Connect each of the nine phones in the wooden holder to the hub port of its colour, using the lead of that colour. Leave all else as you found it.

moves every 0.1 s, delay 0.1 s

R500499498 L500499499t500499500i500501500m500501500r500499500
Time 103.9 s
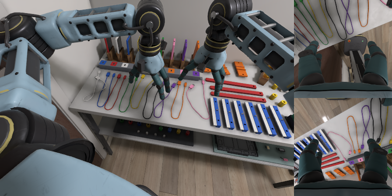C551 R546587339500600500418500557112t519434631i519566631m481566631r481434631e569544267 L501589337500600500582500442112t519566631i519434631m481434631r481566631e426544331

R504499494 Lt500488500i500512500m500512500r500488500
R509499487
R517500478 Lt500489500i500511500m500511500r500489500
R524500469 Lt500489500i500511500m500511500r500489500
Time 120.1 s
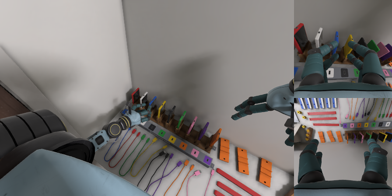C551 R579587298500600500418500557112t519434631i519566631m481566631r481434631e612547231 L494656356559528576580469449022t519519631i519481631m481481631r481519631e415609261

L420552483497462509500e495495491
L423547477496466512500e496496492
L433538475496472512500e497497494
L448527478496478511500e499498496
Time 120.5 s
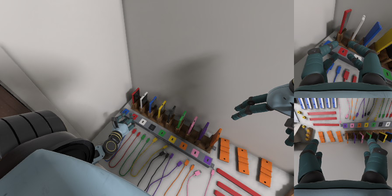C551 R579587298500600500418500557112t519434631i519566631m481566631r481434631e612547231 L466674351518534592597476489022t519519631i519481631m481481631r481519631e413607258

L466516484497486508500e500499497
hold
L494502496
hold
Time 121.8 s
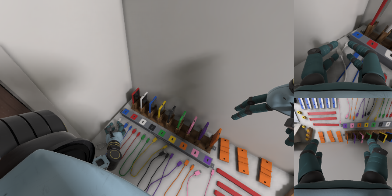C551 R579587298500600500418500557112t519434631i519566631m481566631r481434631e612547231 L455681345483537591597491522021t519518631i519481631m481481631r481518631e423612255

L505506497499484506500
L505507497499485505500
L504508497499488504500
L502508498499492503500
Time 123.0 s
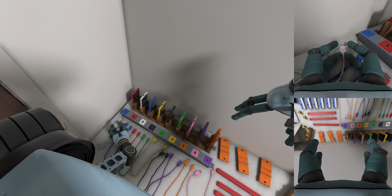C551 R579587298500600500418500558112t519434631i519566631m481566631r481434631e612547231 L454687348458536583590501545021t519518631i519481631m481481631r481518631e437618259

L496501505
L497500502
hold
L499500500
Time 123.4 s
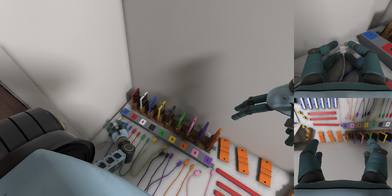C551 R579587298500600500418500557112t519434631i519566631m481566631r481434631e612547231 L453687350458536583590500545021t519518631i519481631m481481631r481518631e437618259

Lr500501500
hold
hold
hold
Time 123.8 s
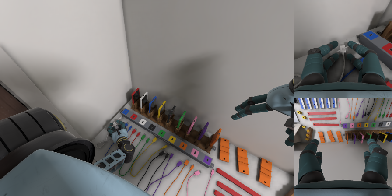C551 R579587298500600500418500557112t519434631i519566631m481566631r481434631e612547231 L453687350458536583590500545021t519518631i519481631m481481631r481518631e437618260

hold
L499501500
hold
Lm500501500
Lr500501501
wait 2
Lm500511498r500489497
Lm500512497r500487496
Lm500510497
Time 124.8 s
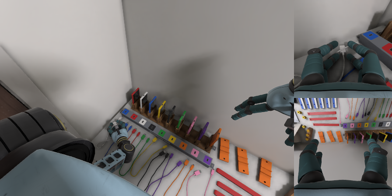C551 R579587298500600500418500557112t519434631i519566631m481566631r481434631e612547231 L453687350458536584590500544021t519518631i519481631m481487630r481513630e437618260

Lm500502499r500495498
Lm500503499r500496498
L500500499m500503499
hold
hold
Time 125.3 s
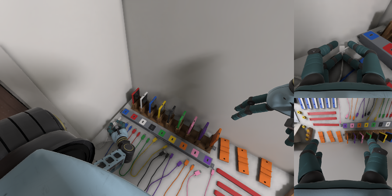C551 R579587298500600500418500557112t519434631i519566631m481566631r481434631e612547231 L453687350458536583590501545021t519518631i519481631m481490629r481506627e437618260

hold
L500499498499502499500
L501498496498506499500
L502497494497510498500e480493495
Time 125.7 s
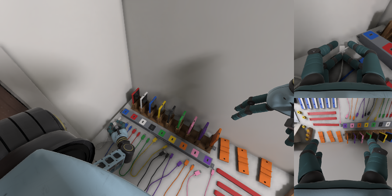C551 R579587298500600500418500557112t519434631i519566631m481566631r481434631e612547231 L453687349461537584591501542021t519518631i519481631m481491629r481506627e436618259

L503496493496513498500m500503499
L502496492494515498500
L503496492493516498500
L503496492493517498500
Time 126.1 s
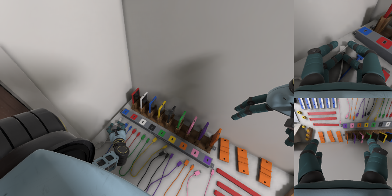C551 R579587298500600500418500557112t519434631i519566631m481566631r481434631e612547231 L455686347476544587597501526021t519518631i519481631m481491629r481506627e426614256

L503495492493517498500
L503495493493517499500
L503495493492517499500
L503496494492517499500
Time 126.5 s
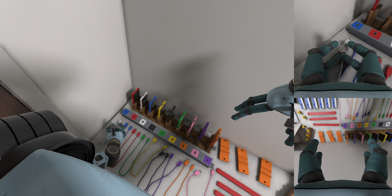C551 R579587298500600500418500557112t519434631i519566631m481566631r481434631e612547231 L456685345495552585600500505021t519518631i519481631m481491629r481506627e416609256

L502496494492517500500
L502496495493515500500
L502496495495513500500
L502497496496510500500
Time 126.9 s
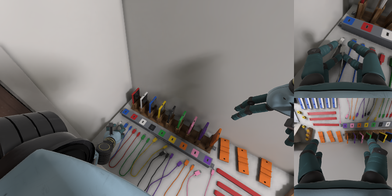C551 R579587298500600500418500557112t519434631i519566631m481566631r481434631e612547231 L458684343511559580599500487021t519518631i519481631m481491629r481506627e408603259

L501498497497507501500
hold
hold
hold
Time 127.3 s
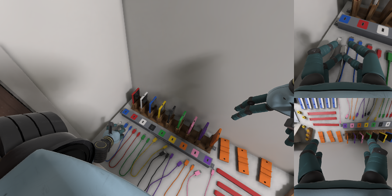C551 R579587298500600500418500557112t519434631i519566631m481566631r481434631e612547231 L458683342515562577598500480021t519518631i519481631m481491629r481506627e405601261

L499500499502501499500
L498501499505502499500
L496503499508504498500
L494505498511505498500e508505488
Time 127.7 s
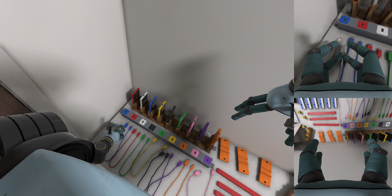C551 R579587298500600500418500557112t519434631i519566631m481566631r481434631e612547231 L458684343518557580598500478021t519518631i519481631m481491629r481506627e407601259

L493507497512506497500
L493507497513506497500
L495507498512506496500
L497506499511506496500
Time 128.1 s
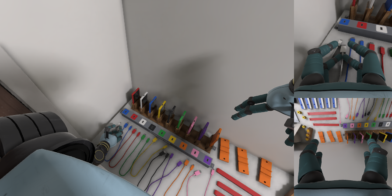C551 R579587298500600500418500557112t519434631i519566631m481566631r481434631e612547231 L455686342525544586596501472021t519518631i519481631m481491629r481506627e408603260

L499504499508505497500
L500502499506504498500
hold
hold
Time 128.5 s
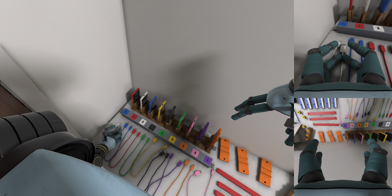C551 R579587298500600500418500557112t519434631i519566631m481566631r481434631e612547231 L455687342531536588594500467021t519518631i519481631m481491629r481506627e408603265

hold
hold
Lm500490502r500512504
hold
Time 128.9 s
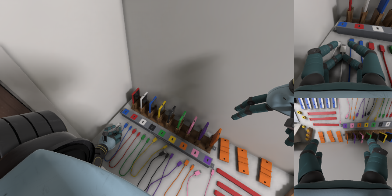C551 R579587298500600500418500557112t519434631i519566631m481566631r481434631e612547231 L455687342531536588594500466021t519518631i519481631m481490629r481508628e408603265

Lm500490502
Lm500490502r500507502
Lm500495501r500508502
Lr500509502
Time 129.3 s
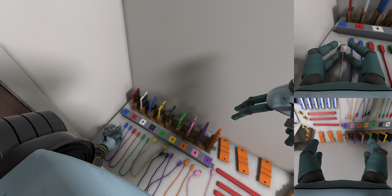C551 R579587298500600500418500557112t519434631i519566631m481566631r481434631e612547231 L455687342531536588594500467021t519518631i519481631m481479631r481517631e408603265

Lm500499500r500509501
Lm500501500
Lr500504500
Lr500499500
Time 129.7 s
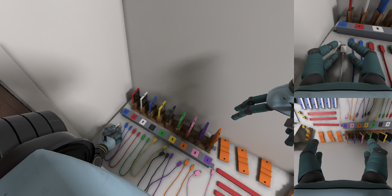C551 R579587298500600500418500557112t519434631i519566631m481566631r481434631e612547231 L455687342531536588594500467021t519518631i519481631m481479631r481522631e408603265

Lm500501500r500495499
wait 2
L499499500500501500500t500499500m500501500r500499500
L500499502500502500500i500501500m500503500r500498500
L501498505500503500500r500498500
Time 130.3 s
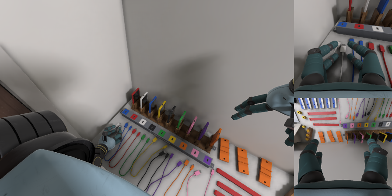C551 R579587298500600500418500557112t519434631i519566631m481566631r481434631e612547231 L455687342532536588594500466020t519518631i519481631m481480631r481519631e407603265

L503498508
L503498509501502500500r500499500
L503500509501502500500
L502501506500503500500
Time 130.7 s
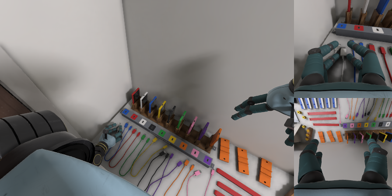C551 R579587298500600500418500557112t519434631i519566631m481566631r481434631e612547231 L457687345535536587593500463019t519517631i519482631m481482631r481518631e408603268

L501501503500503500500
L500501501
hold
hold
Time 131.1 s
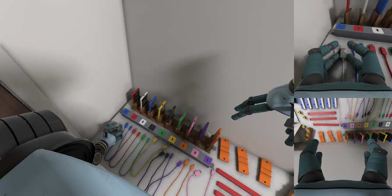C551 R579587298500600500418500557112t519434631i519566631m481566631r481434631e612547231 L457687347537536586592500461019t519517631i519482631m481483631r481518631e407603270

Lm500499500
hold
Lt500496500i500505500m500504500r500496500
L500500500t500494498i500508497m500509497r500492497
L500499500t500487495i500520492m500521492r500480492
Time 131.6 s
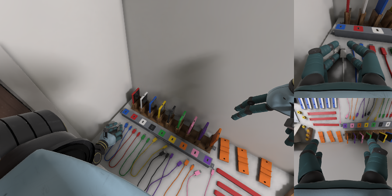C551 R579587298500600500418500557112t519434631i519566631m481566631r481434631e612547231 L457687347537536586592500460013t519514631i519485631m481485631r481516631e407603270

Lt500481490i500529484m500530483r500470484
Lt500485493i500522488m500527485r500473486
Lt500492497i500512494m500524488r500476489
Lt500496499i500506497m500518492r500482492
Lt500502501i500497501m500509497r500491497
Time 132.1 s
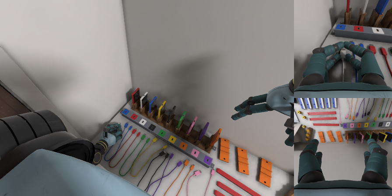C551 R579587298500600500418500557112t519434631i519566631m481566631r481434631e612547231 L457687347537536586592500460000t519507628i519496627m481487630r481514630e407603270

Lt500506502i500491503m500503499r500497499
Lt500506502
Lt500517502i500487504m500513495r500487495
Lt500516502m500513495r500487495
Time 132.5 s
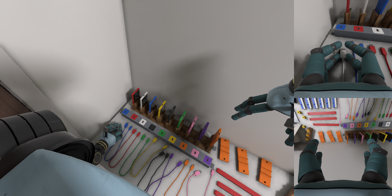C551 R579587298500600500418500557112t519434631i519566631m481566631r481434631e612547231 L457687347537536586592500460011t519515630i519487629m481486631r481515631e407603270

Lt500514501i500494502
hold
Lt500502500
hold
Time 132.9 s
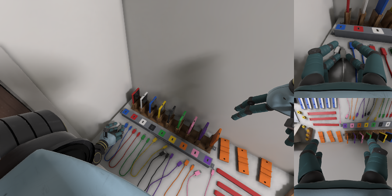C551 R579587298500600500418500557112t519434631i519566631m481566631r481434631e612547231 L457687347537536586592500460031t519528631i519481631m481486631r481515630e407603270

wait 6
L501499499e505504488
Le510508478
Le514509472
Le515509473
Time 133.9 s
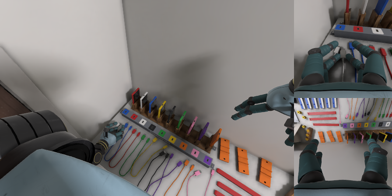C551 R579587298500600500418500557112t519434631i519566631m481566631r481434631e612547231 L457687347537536586592500460031t519528631i519481631m481486631r481515630e410605264

Le516509476
L499500499e513507482
Le508504490
hold
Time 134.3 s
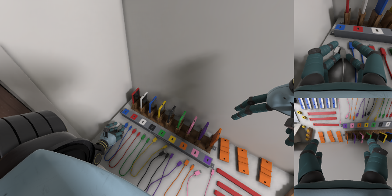C551 R579587298500600500418500557112t519434631i519566631m481566631r481434631e612547231 L457687347537536586592500460031t519528631i519481631m481486631r481515630e414607257

hold
hold
L500497500496500502500
L500495500490501505500
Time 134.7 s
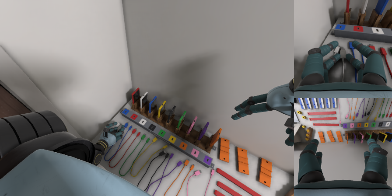C551 R579587298500600500418500557112t519434631i519566631m481566631r481434631e612547231 L457687347537537585592500461031t519528631i519481631m481486631r481515630e415607256

L500492502484503509500
L501490503480506512500
L503488505478510515500
L505487506476513516500e508506501
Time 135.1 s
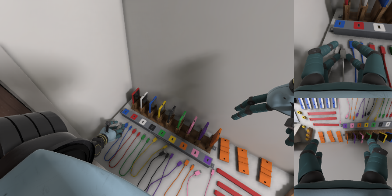C551 R579587298500600500418500557112t519434631i519566631m481566631r481434631e612547231 L458684348535560572589503454031t519528631i519481631m481486631r481515630e416607250

L507487508476516517500e501505518
L508488509477517518500e493504534
L509489509479518519500
R499500499 L510489509481519520500
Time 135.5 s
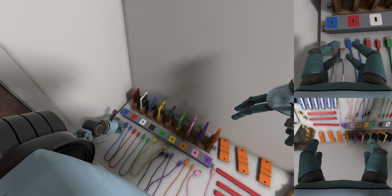C551 R579587298500600500418500557112t519434631i519566631m481566631r481434631e612547231 L460681350531583545577506436031t519528631i519481631m481486631r481515630e415608259

L512489508482520521500
L513489508484521522500
L514490506485522522500
L515491504487523522500
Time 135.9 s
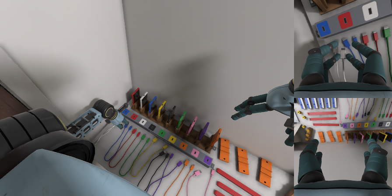C551 R579587298500600500418500557112t519434631i519566631m481566631r481434631e612547231 L465678353516596521556509417031t519528631i519481631m481486631r481515630e415609278

L517492502490524522500
L519493500492525521500
L521494497494526520500
L523494495495527518500
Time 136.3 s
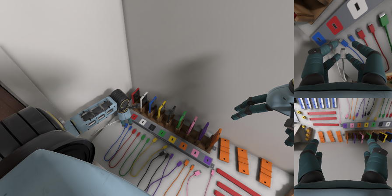C551 R579587298500600500418500557112t519434631i519566631m481566631r481434631e612547230 L471675353494599509525510404031t519528631i519481631m481486631r481515630e422608293

L526495493497529516500
L528496491499530514500
L530498489500531512500
L531499487500531510500
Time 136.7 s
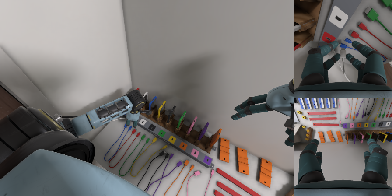C551 R579587298500600500418500557112t519434631i519566631m481566631r481434631e612547230 L480674350479597512487509401031t519528631i519481631m481486631r481515630e429609300

L531499488500532509500
L531500491501531509500
L530503497500527509500
L528505504499520508500
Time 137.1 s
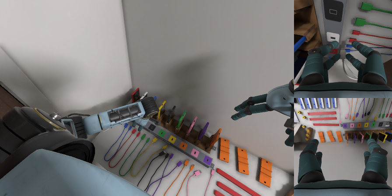C551 R579587298500600500418500557112t519434631i519566631m481566631r481434631e612547231 L491675348474594521451506413031t519528631i519481631m481486631r481515630e437610304

L522506510498512506500
L515505512498505505500
L508503508
hold
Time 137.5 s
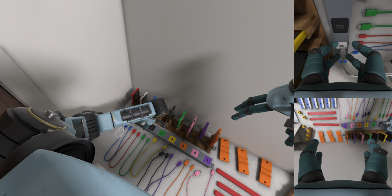C551 R579587298500600500418500557112t519434631i519566631m481566631r481434631e612547230 L497677351470593522442500419031t519528631i519481631m481486631r481515630e446610306

L500499500
hold
hold
hold
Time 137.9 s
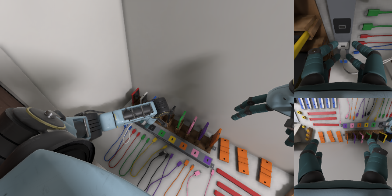C551 R579587298500600500418500558112t519434631i519566631m481566631r481434631e612547230 L498677352470593522442500419031t519528631i519481631m481486631r481515630e447610307

L501502498500500499500
L502503498499499499500
L501504498
L499503499
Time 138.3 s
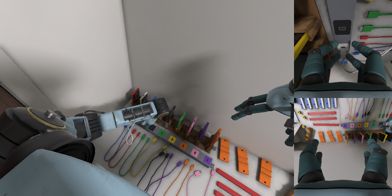C551 R579587298500600500418500557112t519434631i519566631m481566631r481434631e612547230 L498678351470593521442500418031t519528631i519481631m481486631r481515630e447610306

L498502500500500499500
hold
hold
hold
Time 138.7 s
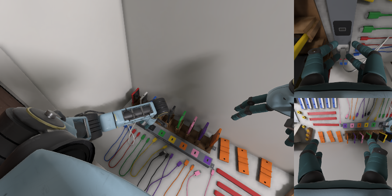C551 R579587298500600500418500557112t519434631i519566631m481566631r481434631e612547230 L498678351471593521442500418031t519528631i519481631m481486631r481515630e447610306

hold
L499500499
L498502500
L497502500
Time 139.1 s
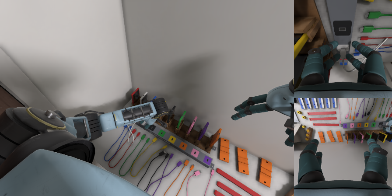C551 R579587298500600500418500557112t519434631i519566631m481566631r481434631e612547230 L498679351471593521442500418031t519528631i519481631m481486631r481515630e447610306

L497502500
L498503500
L499504499
L500504499
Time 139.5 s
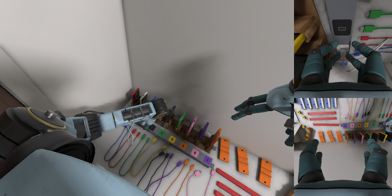C551 R579587298500600500418500557112t519434631i519566631m481566631r481434631e612547230 L497680352471593521442500418031t519528631i519481631m481486631r481514630e447610306

L499504499
L499503499
hold
hold
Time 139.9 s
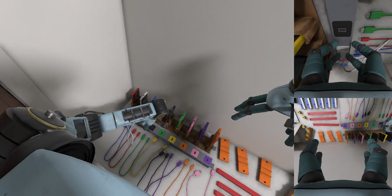C551 R579587298500600500418500557112t519434631i519566631m481566631r481434631e612547231 L497680352471593521442501418031t519528631i519481631m481486631r481514630e447610306

L498505499495500494500i500501499
L497507500491500488500
L495508500489500485500i500501499
L495508500489500486500i500501500
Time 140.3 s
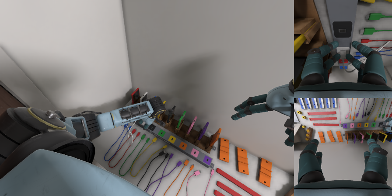C551 R579587298500600500418500557112t519434631i519566631m481566631r481434631e612547231 L497681352481597514442501418030t519528631i519482630m481486631r481514630e443610306

L496507500493500491500i500500501r500489496
L497506499496500495500i500500502
L498502499i500499501
L499498499i500498501
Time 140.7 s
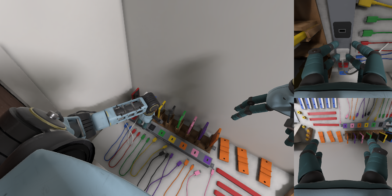C551 R579587298500600500418500557112t519434631i519566631m481566631r481434631e612547231 L497681352489599509442501418029t519528631i519483631m481486630r481513630e441609306

L499498499i500497501
Li500499500
hold
hold
